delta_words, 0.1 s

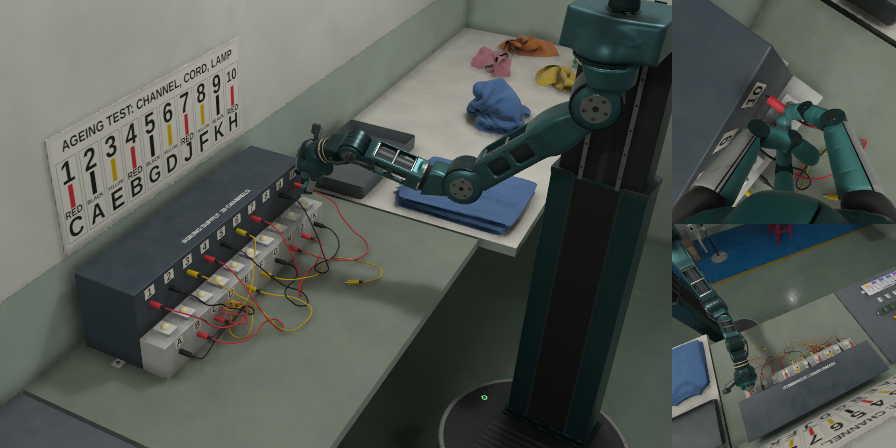R -51 1075 1880, -26 87 42, 86 41 -32, 14, tips 0 29 104, 8 5 150, -6 4 149. Base. Camera 2009, 1 53 84, 100 -3 0

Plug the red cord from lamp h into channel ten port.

R right 2 up 1 away 1 tipaway 6 ccw 4 tipleft 12 close 14t500500500i495498498m506493495 B500500500
